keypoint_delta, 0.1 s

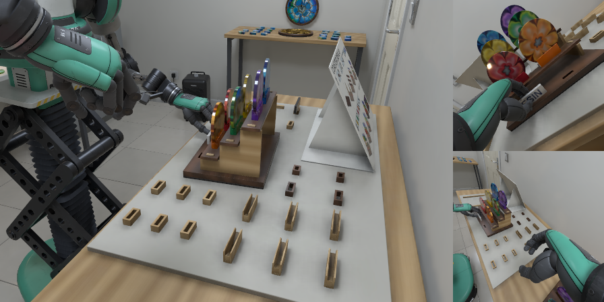R -175 184 480, -12 92 37, 96 1 29, 32, tips 15 23 125, 24 71 125, 6 70 125, -10 40 66, -21 39 60. L -56 459 1001, 39 91 -13, -85 41 33, 9, tips 19 -56 118, 21 -81 126, 4 -79 126, -10 -40 66, -22 -39 59. Base. Camera 501, 0 46 89, 100 -1 0

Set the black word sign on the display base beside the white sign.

R500500500496500499504500502t500500500i500501500r500500500l500500500 L500500500496502501504498498t500501500i500499499m500499500r500500500l500500500 B500500500
